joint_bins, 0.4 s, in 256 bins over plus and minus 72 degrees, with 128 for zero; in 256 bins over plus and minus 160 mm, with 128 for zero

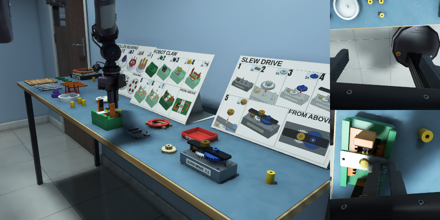R joints 90 -10 -124 69 -58 11 -125, 460 79 72, 0 -1 -100, 89 46 0, 12. L joints 9 128 2 125 -75 37 128, 348 376 383, 0 0 -100, 0 -100 0, 110. Torso joints 811. Base. Camera 82 -943 375, 49 82 -29, 86 -51 0

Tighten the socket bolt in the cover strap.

128 128 128 128 128 128 128 1 128 128 128 128 128 128 128 255 128 128 128 128
